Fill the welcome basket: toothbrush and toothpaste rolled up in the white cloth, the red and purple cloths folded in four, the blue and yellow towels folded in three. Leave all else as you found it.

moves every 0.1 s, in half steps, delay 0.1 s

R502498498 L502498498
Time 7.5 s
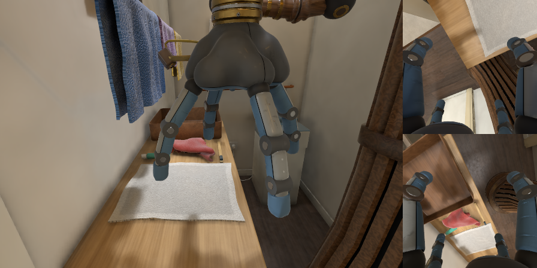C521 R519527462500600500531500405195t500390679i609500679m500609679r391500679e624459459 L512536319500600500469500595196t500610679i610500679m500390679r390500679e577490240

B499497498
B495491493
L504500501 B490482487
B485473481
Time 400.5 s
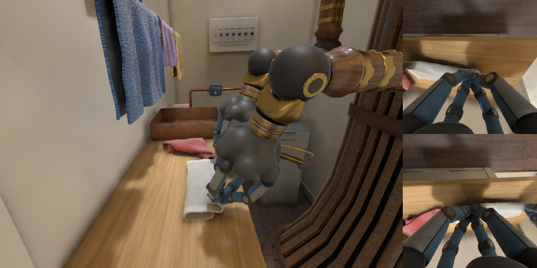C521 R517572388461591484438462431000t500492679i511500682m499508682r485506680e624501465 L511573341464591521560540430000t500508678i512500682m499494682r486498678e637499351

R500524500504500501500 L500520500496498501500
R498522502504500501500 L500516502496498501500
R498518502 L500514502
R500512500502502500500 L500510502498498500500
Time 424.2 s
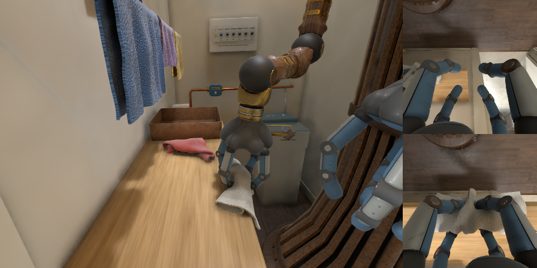C521 R524581369488599500429492430040t500471677i529499676m499530677r466500677e597498449 L556549304470595500567522429060t500540679i540500679m500461679r461500679e671487350

Rt500506498m501490496
Ri491502496r508499497
Rt500506498
Ri490502496m501491496
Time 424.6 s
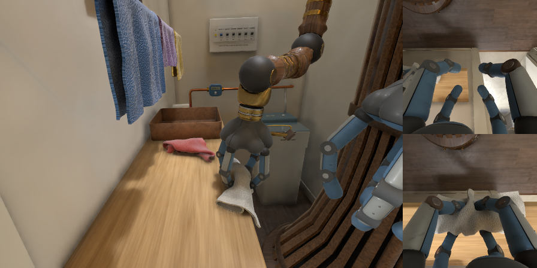C521 R524581369488599500429492430035t500473677i527498676m499528676r469501676e597498449 L556549304470595500567522428060t500540679i540500679m500461679r461500679e671487350

Rm501490496r508499497
hold
hold
R500498502t500506497
R500494502498500498500
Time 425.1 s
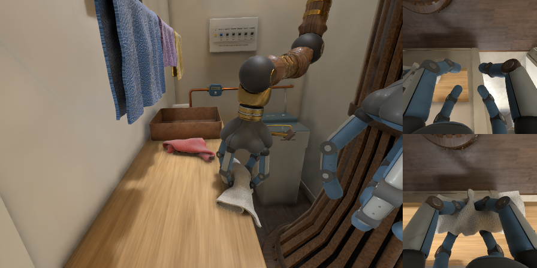C521 R524581369488599500429492430035t500473677i527498676m499527676r469501676e597498449 L556549304470595500567522429060t500540679i540500679m500461679r461500679e671487350

R498490502
R496486501
R496484501
R496482501t500506498
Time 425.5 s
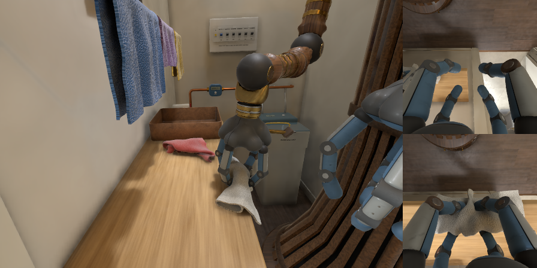C521 R523578369489599500429492430034t500473676i526499676m499527676r470501676e596498449 L556549304470595500566522428060t500540679i540500679m500461679r461500679e671487350

R493480503
R489478504
R485474505t500506497i490501496m501490496r508499497
R480472506
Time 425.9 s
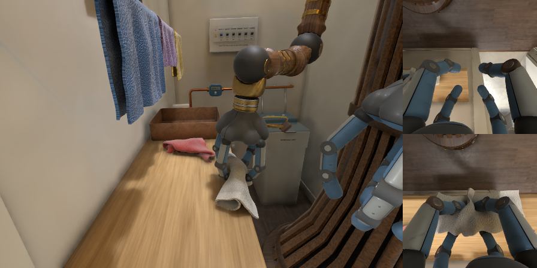C521 R521574369489599500429492430034t500474677i526499676m499527677r470501676e595498449 L556549304469595500566522429060t500540679i540500679m500461679r461500679e671487350

R478474506
R478476506r509499497
R478476506
R476478507
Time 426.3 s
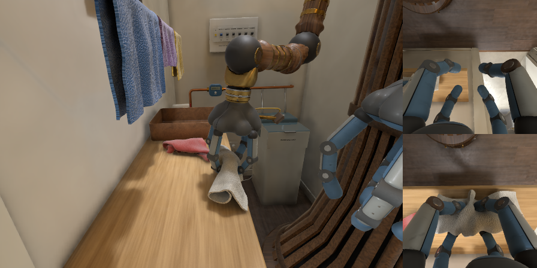C521 R515569370489599500429492430034t500474677i526499676m499527677r470501676e592497448 L556549304470595500567522428060t500540679i540500679m500461679r461500679e671487350

R476480509t500506497m501489495
R476482509
R480484506
R487488505
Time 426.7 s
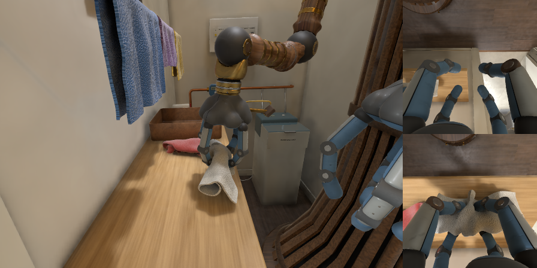C521 R509565372489599500429492430034t500474677i526499676m499527677r470501676e589496447 L556549304470595500567522429060t500540679i540500679m500461679r461500679e671487350

R493494503
hold
hold
hold
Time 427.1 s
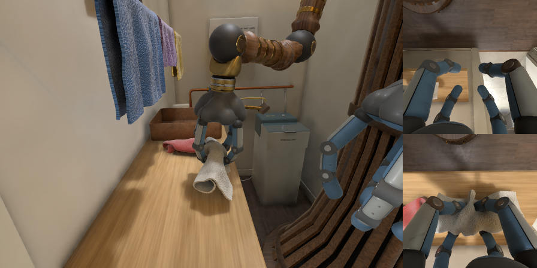C521 R508564372489599500429492430034t500474677i526499676m499527677r470501676e588496447 L556549304470595500567522429060t500540679i540500679m500461679r461500679e671487350

hold
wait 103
R501486506500498500500
R502472511
R501462515502496502500
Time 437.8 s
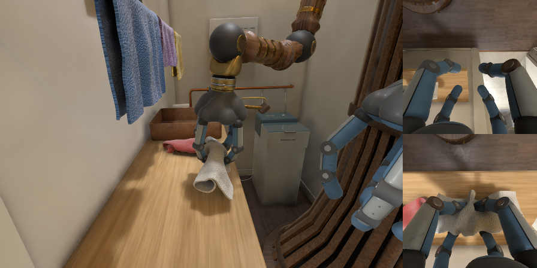C521 R508562372489599500430492429034t500474677i526499676m499527677r470501676e589496447 L556549304470595500567522429060t500540679i540500679m500461679r461500679e671487350

R500458518502494502500
R497456524502492502500
R497458526502490502500
R498466528502488502500
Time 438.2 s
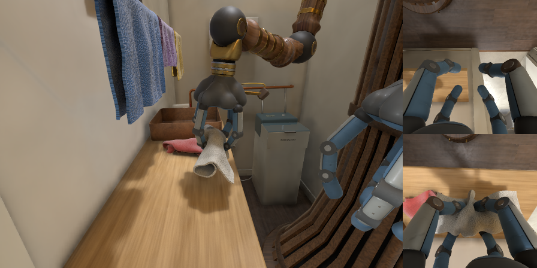C521 R507553377487599500433491426033t500474677i526499676m498527677r470501676e591497449 L556549304470595500566522428060t500540679i540500679m500461679r461500679e671487350

R498472530504488503500
R497480534504486503500
R496488538502484502500
R495490546502480502500
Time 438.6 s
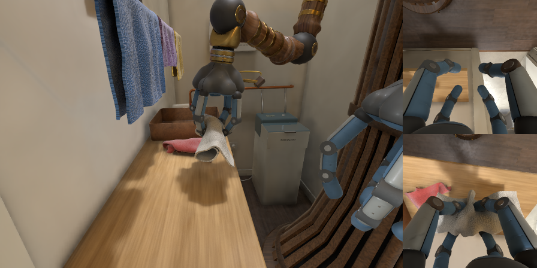C521 R506548384485599500443491418033t500474676i525498676m498527677r470500676e594498452 L556549304470595500566522429060t500540679i540500679m500461679r461500679e671487350

R493490554502476502500
R492492560502472502500t500506498
R491492564502468502500
R490492567502466502500
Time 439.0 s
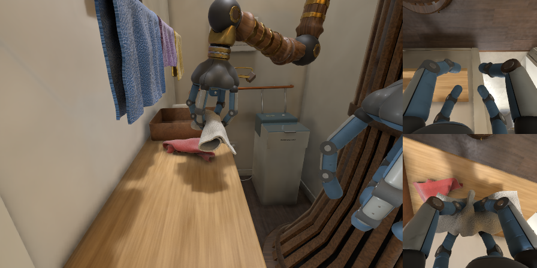C521 R505546395484599497459491409032t500475676i525498676m497526677r470500676e599499457 L556549304470595500566522428060t500540679i540500679m500461679r461500679e671487350

R492492570501464504500i491502496r509500496
R492494572501464504500
R489494573501464504500t500506497
R487494573499462506500
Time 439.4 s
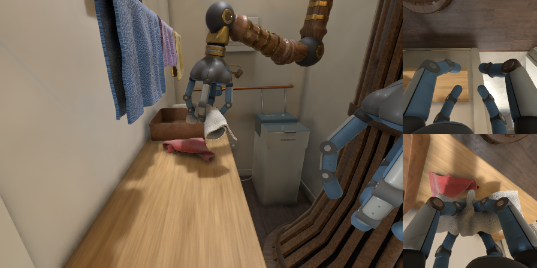C521 R502545410483598493486491401031t500476676i524499676m496526677r470500676e605500461 L556549304469595500566522428060t500540679i540500679m500461679r461500679e671487350

R490496571499464506500
R490498569499466506500t500505498
R491498565499466506500
R491498564499468506500
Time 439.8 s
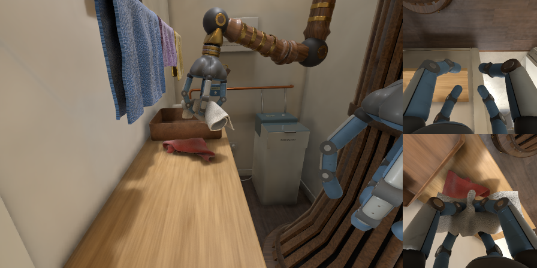C521 R499545426482597487514489402030t500476676i524499676m495526677r470500676e610501464 L556549304470595500566522428060t500540679i540500679m500461679r461500679e671487350

R489500563499468506500m505489496
R491502565496466507500r510500496
R490502569494466509500
R490502569494466509500t500505498i491501496
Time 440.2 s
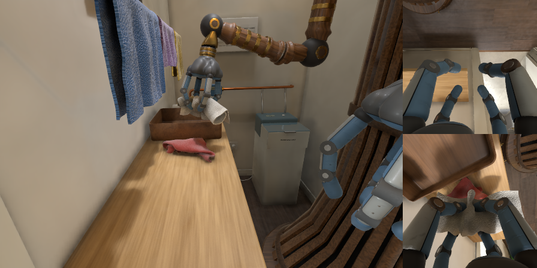C521 R497545440481596480539488409030t500476676i524499676m495526677r470500676e611501465 L556549304470595500566522428060t500540679i540500679m500461679r461500679e671487350

R490504567494464509500
R489504565492466511500i490501496
R490504561492470511500
R489506555490474510500t500506497r510500496
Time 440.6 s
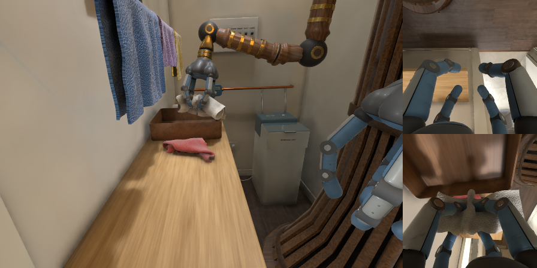C521 R494546454481593469562487423029t500477676i524499676m494526677r470500676e609501467 L556549305469595500566522428060t500540679i540500679m500461679r461500679e671487350

R489506547490478508500m506489495
R490506539491484506500
R490508531489488504500
R489510524487492502500
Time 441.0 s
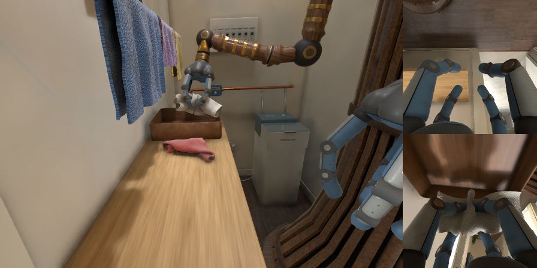C521 R492548464481589459574485434029t500477676i524499676m494526677r471500677e604500469 L556549305470595500566522428060t500540679i540500679m500461679r461500679e671487350

R490514518487496502500
R491518514488498500500
R489522512488498498500
R489526512488498498500
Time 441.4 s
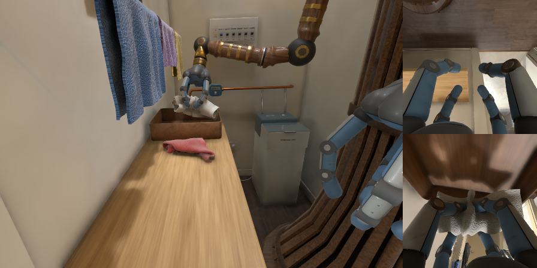C521 R489552467483584449576478438029t500477676i523499676m494526678r471500677e599500471 L556549305470595500566522428060t500540679i540500679m500461679r461500679e671487350

R489526512488498500500
R490526510490498500500
R491524506490498498500t500505498
R495518505492498498500
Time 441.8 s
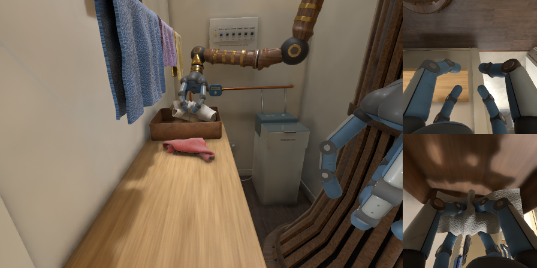C521 R486559469485579441576471442029t500477676i524499676m495526678r471501677e593498473 L556549305470595500566521428060t500540679i540500679m500461679r461500679e671487350

R497512504
R500506502498500500500i490501496m505488494r510499496
hold
Rt500506497
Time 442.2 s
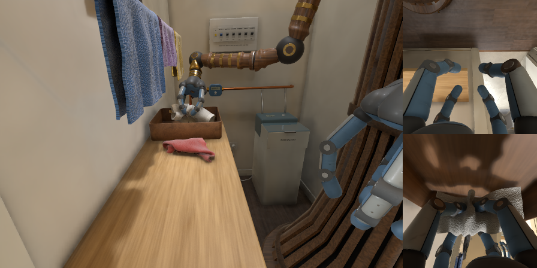C521 R485560470486578439576469443029t500477677i524499676m495526678r471501677e591498474 L556549305470595500567521428060t500540679i540500679m500461679r461500679e672487350

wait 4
R502498498
hold
hold
hold
